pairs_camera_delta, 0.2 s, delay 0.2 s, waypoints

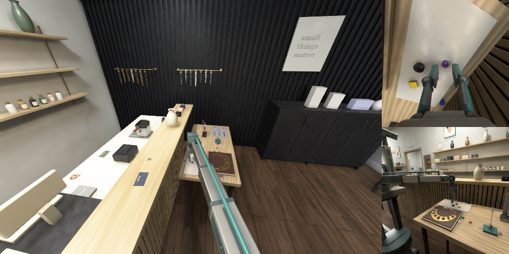R 10 270 1059, 0 87 49, -95 16 -28, 30. Camera 795, 0 -87 -49

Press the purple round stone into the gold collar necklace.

position x=+1 y=+14 z=+8 rotation rx=+0.0 ry=+1.7 rz=+1.0
